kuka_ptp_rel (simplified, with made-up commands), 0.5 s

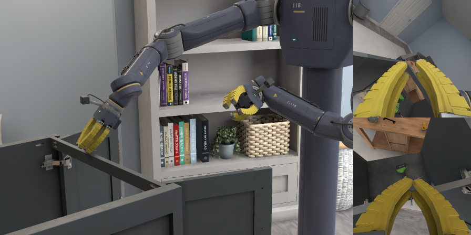R joints 75 25 -97 49 -148 60 55, 884 -352 869, 58 -28 -77, -44 -90 0, 0. L joints 32 9 -68 112 87 118 85, 590 22 995, 96 26 -6, 19 -51 84, 17. Camera 1824 972 1341, -70 -68 -23, -69 72 -3

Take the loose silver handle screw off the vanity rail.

R: PTP_REL {A1 -0.65, A2 3.15, A3 1.23, A4 3.11, A5 4.27, A6 -6.59, A7 -8.19}
L: GRIP(15.8)
